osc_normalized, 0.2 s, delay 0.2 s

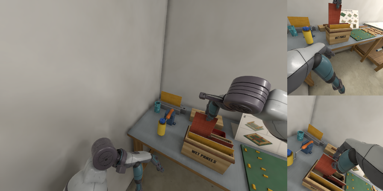R 583 -290 293, 12 -1 -99, 90 -41 12, 0, tips 23 49 151, 31 69 153, 6 68 151. L 375 -11 98, -40 -41 -82, -78 62 7, 119, tips 21 14 152, 30 -130 154, 6 -130 154. Base. Camera 170 6 646, 86 6 -51, 7 -100 0

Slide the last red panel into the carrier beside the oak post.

[0.000, 0.000, 0.000, 0.000, 0.000, 0.000, 1.00, 0.000, 0.000, 0.000, 0.000, 0.000, 0.000, 0.000, 0.000, 0.000, 0.000, 0.000, 0.000, 0.000, 0.000, 0.000, -1.00, 0.000, 0.000, 0.000, 0.000, 0.000, 0.000, 0.000, 0.000, 0.000, 0.000, 0.000, 0.000]
